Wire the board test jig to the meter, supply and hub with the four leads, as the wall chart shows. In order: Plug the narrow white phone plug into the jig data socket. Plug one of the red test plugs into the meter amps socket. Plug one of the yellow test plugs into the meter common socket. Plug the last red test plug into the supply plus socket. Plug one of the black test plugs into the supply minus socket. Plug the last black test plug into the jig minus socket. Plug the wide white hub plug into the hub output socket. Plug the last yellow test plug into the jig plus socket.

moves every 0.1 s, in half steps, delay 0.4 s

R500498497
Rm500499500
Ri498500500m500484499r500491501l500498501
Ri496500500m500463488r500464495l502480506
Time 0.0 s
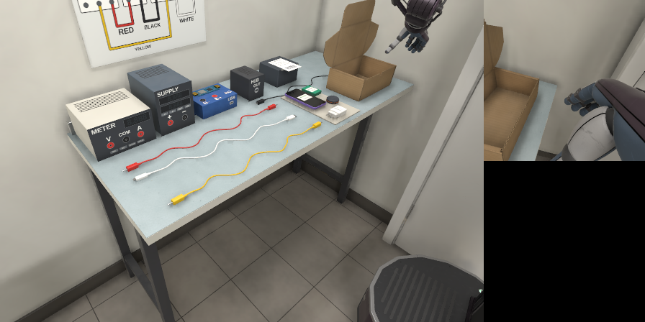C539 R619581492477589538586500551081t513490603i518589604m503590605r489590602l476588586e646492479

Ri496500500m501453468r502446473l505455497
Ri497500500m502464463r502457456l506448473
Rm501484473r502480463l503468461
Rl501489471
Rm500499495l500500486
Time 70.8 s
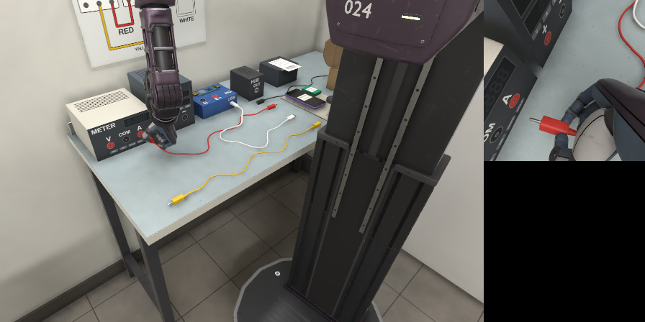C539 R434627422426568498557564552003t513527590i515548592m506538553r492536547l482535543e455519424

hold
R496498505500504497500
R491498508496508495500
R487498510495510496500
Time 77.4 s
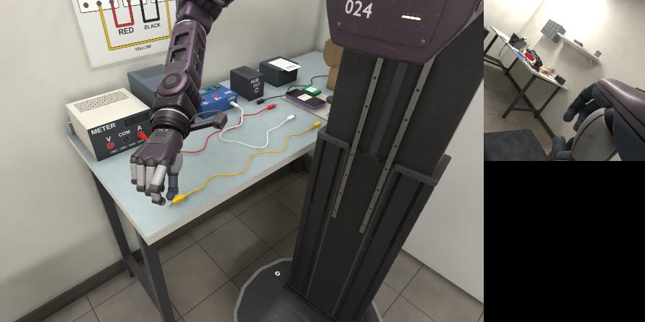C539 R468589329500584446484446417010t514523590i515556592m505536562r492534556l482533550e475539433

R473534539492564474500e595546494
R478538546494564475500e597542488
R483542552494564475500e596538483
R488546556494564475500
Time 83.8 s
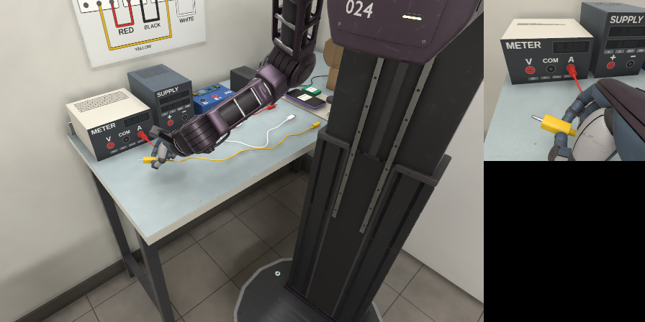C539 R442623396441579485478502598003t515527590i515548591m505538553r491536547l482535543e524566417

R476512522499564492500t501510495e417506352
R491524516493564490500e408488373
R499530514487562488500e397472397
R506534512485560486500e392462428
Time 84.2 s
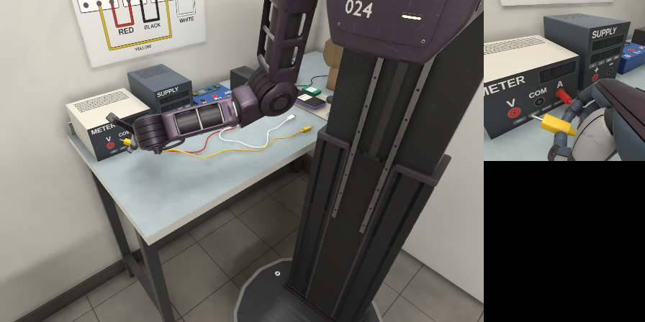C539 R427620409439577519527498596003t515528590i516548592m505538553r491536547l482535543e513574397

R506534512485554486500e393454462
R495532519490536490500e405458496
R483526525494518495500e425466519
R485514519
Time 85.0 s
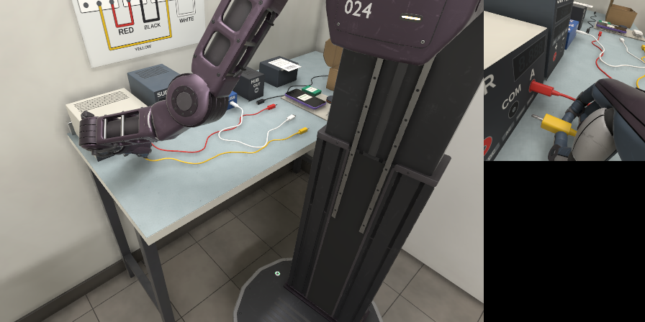C539 R424631418470587539580500560003t515528590i515548591m505538553r491536547l482535543e478565369

hold
hold
R503498502
hold
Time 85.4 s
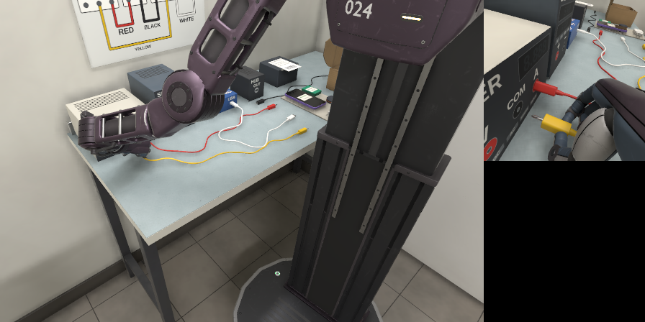C539 R424631418470587539580500560003t515528590i515548591m505538553r491536547l482535543e476564370

hold
hold
R496496505
R493496510
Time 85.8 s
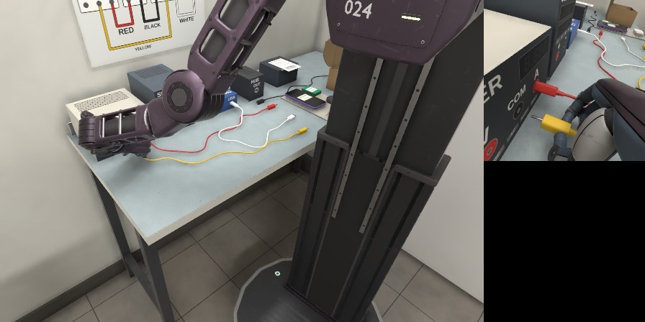C539 R424631419470587539580500560003t515527590i516549592m505538553r491536547l482535543e476564370

R489496514e477486510
R490498513e477486507
R490498510e478486509
R493498510e483490510
Re488494506
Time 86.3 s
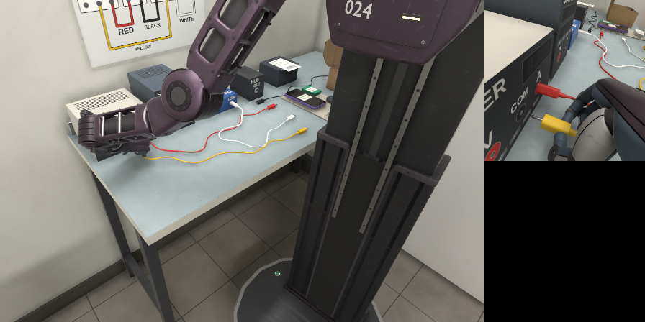C539 R423631420470587539580500561003t515527590i516549592m505538553r491536547l482535543e475564371

hold
hold
R495498504t501506497i501494497
R491496508t502510495i502490495m500499501r500500501l500499500
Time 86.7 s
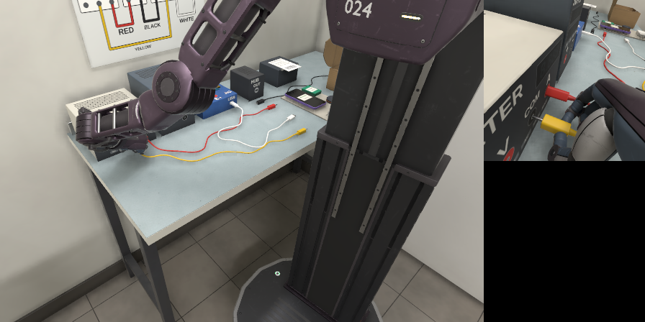C539 R421631422470587539580500560003t515527590i516549592m505538553r491536547l482535543e472561373

R486496512502500501500t502514493i502487492
R486496512t503516491i503484489
R485496514503500502500t503518490i502481487m500500499r500500499
R484496515t505520487i504479484
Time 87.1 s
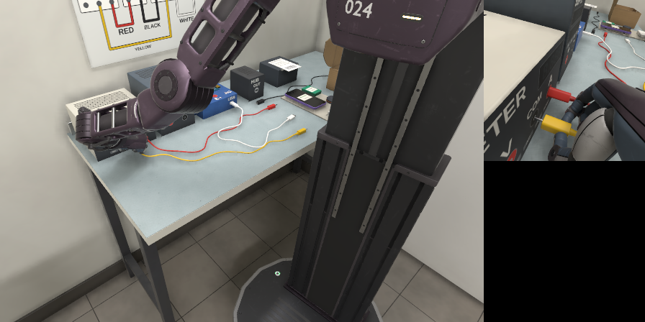C539 R421631422470587539580500560003t514528590i516549592m505538553r491536547l482535543e471561373

R486496512t505523485i505477482l501501500
Rt506525483i507475479r500501500
hold
R491496508i507474478
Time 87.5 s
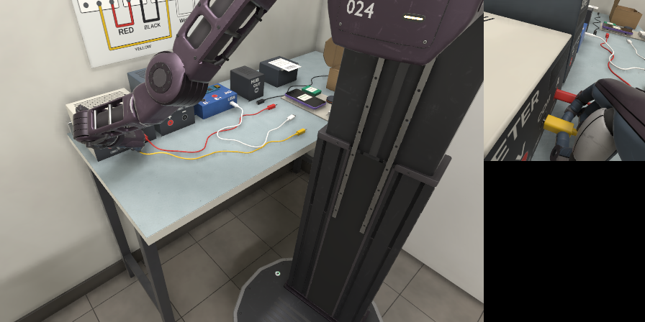C539 R419631424470587540580500560002t513529589i515549592m505537553r491536548l481535543e468559376

hold
R495498506t506521486i506476482m500501500r500500499
R501498498t505517490i505479486
R506498495t504515491i504481488m500500501r500499500
R508498493t503506497i502491494m500499504r500500501l500500501e507506480
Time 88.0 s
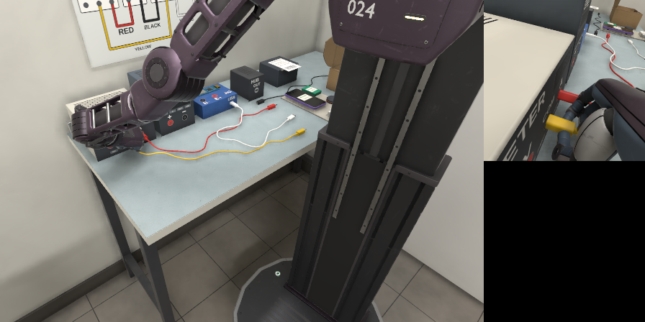C539 R418631424470587540580500560001t512531589i515550592m505537553r491537547l482535543e467558378

Rt502496500i500503498m500498507r500499504l501497504
R505498494t501492502i499508500m500500506r500498505l501498506
Rt500491502i498509500m500500505r500499504
R502498497t500494501m500500504l500500503
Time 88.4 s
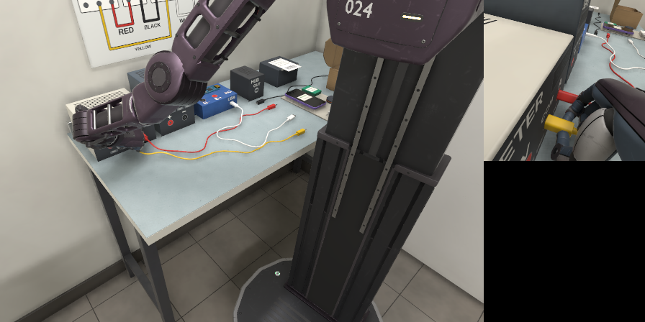C539 R418631424470586540580500560001t513530590i515550592m505538553r491536547l482535543e468559376

Ri500502500r500500502
Rt500500499l500500501
R502494497t500501499r500499503
R511468486t500504499i500497499m500501500r500499501e517504448
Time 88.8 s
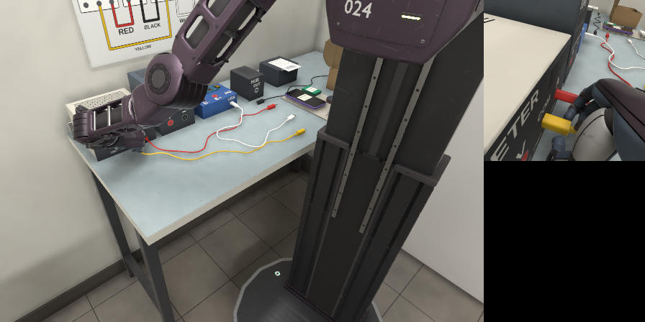C539 R419630424470586540580500560013t514522591i514557592m505537560r492535552l482533549e469560374

R521434473t501507498i501494498m500500498r500500499l500500498e525498401
R529404469t500509497i501492497m500500497r500500497e519478376
R530384470t500499500i500499500m500500501r500500501l500500501e505454378
R528376473t499496502i499503502m500500502l500500501e500446394
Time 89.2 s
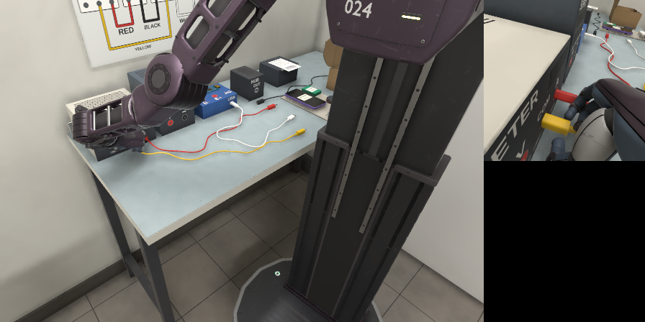C539 R419630423470586540580500560013t514521590i514558592m505536562r492534555l482533550e469560373

R527374475t500495502i499504502r500500502e493434407
R525372474l500500501e490424414
R525372474e479402419
R525370474e472380424
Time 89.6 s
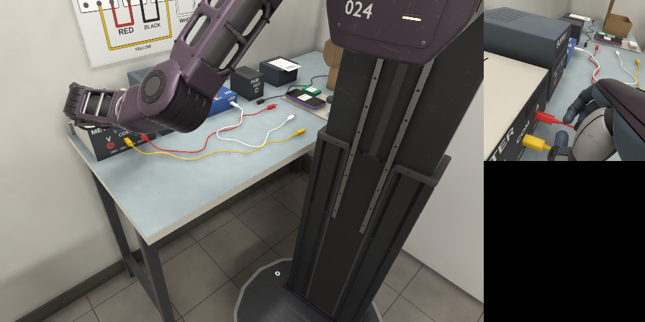C539 R423611417469587540580501561005t515527589i515553590m505536561r492534554l482533549e472556352

R525370474e471360433
R527372475e477346445
R525372474e484338458
R527372475e497340470
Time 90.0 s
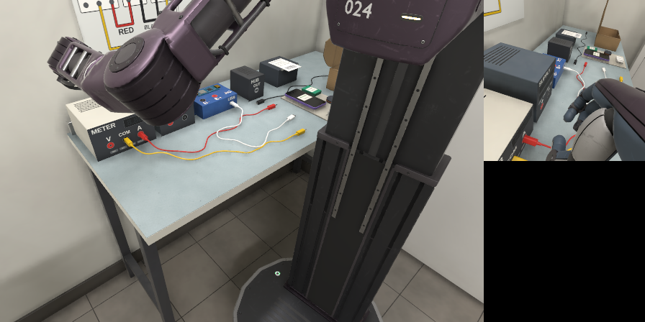C539 R427589413469586540579501561010t515523590i514556591m505536562r492534555l482533550e471541334

R524382478
R516420485e512402491
R508466493
hold
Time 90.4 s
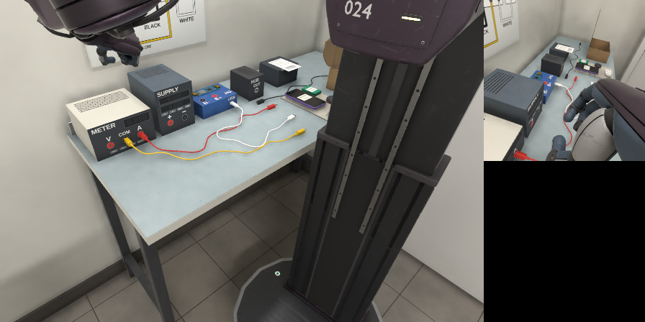C539 R432564408469587540579500561010t515523590i514556591m505536562r492534555l482533550e466511322

hold
hold
R503502500
R503508500e499510502
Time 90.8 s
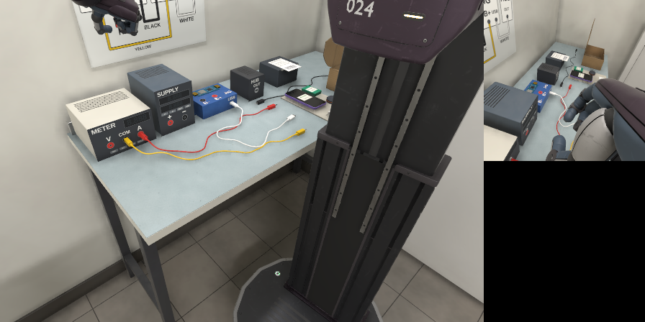C539 R435548405470587540580500560010t515523590i514556591m505536562r492534555l482533550e468491320

R503518500e499520502
R503528500e500532500
R503538500e500540500
R503548500e499548502
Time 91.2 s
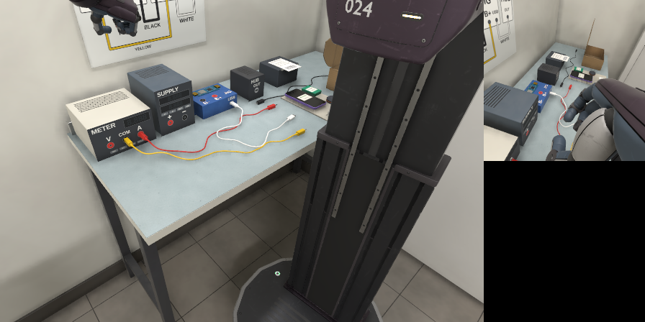C539 R435548405470586540580500560010t515523590i514556591m505536562r492534555l482533550e468491320

R503556500e499554502
R503558500e499556502
R503554500e499552502
R503550500e499550502
